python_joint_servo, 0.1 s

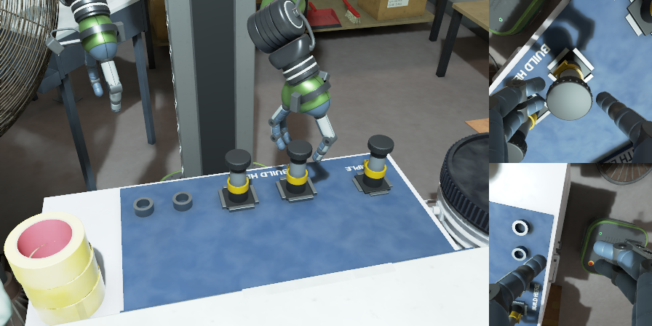R joints 16 -17 115 23 -65 143, 410 -275 197, 0 0 -100, -96 -29 0, 51, tips 0 -35 145, 12 33 146, -12 34 147. L joints -26 12 71 -39 -70 -103, 536 65 113, 0 -1 -100, 76 65 -1, 56, tips 0 37 145, 12 -35 146, -12 -36 147. Torso joints 821. Base. Camera 1228 -201 663, -76 17 -63, 22 98 0
right.servo_j([0.279, -0.296, 2.015, 0.398, -1.134, 2.502])
right.gripper.move(0.051)
right.move_thumb(0.000, -0.035, 0.145)
right.move_index(0.012, 0.033, 0.146)
right.move_middle(-0.012, 0.034, 0.147)
left.servo_j([-0.462, 0.205, 1.242, -0.673, -1.218, -1.805])
left.gripper.move(0.056)
left.move_thumb(0.000, 0.037, 0.145)
left.move_index(0.012, -0.035, 0.146)
left.move_middle(-0.012, -0.036, 0.147)
torso.move(0.821)
base.move(0.000, 0.000, 0.000)

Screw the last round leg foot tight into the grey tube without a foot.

right.gripper.move(0.052)
right.move_thumb(0.000, -0.035, 0.146)
left.servo_j([-0.473, 0.340, 1.053, -0.679, -1.569, -1.295])
left.move_index(0.012, -0.036, 0.146)
